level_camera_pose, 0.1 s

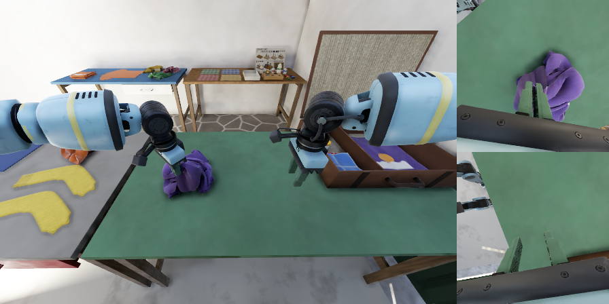R 200 356 296, -1 100 -1, -1 1 100, 40. L -179 395 351, 0 100 6, -72 -4 69, 5. Base. Head 0 41. Camera 1378, 0 66 75, 100 0 0
R550589324499600499499501600040 L455599338500600506428496569005 B500500500 E500500

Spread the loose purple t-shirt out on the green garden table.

L456592338500600507439494579003
